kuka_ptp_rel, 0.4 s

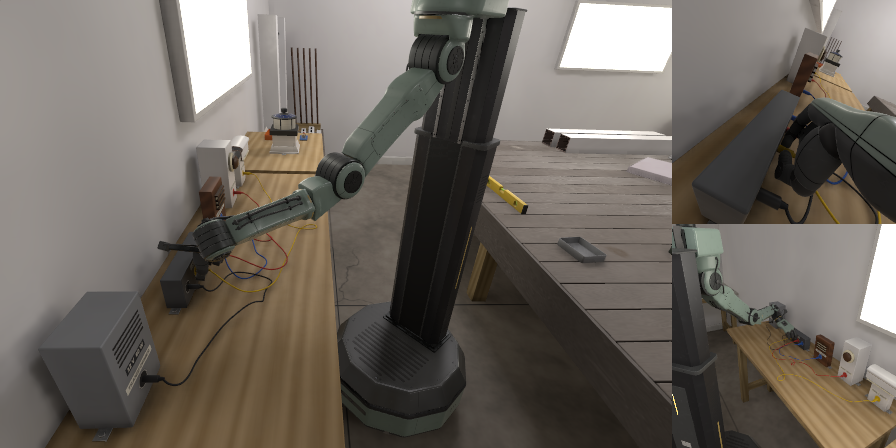R joints 6 44 40 -47 -97 127, 697 -238 38, 15 -29 -94, -62 -77 14, 0, tips 20 44 128, 25 68 132, 8 54 76, -13 51 68. Torso joints 651. Base. Camera 989 546 627, -62 -61 -49, -71 70 4

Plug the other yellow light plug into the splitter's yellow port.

PTP_REL {A1 -0.02, A2 -0.59, A3 1.74, A4 -0.09, A5 -0.81, A6 -0.84}
GRIP(0.1)
SET_thumb({thumb_x -5.3, thumb_y -22.7, thumb_z 13.5})
SET_index({index_x -5.1, index_y 23.5, index_z 16.5})
SET_base({forward -0.4, left 0.0, turn_left 0.02})
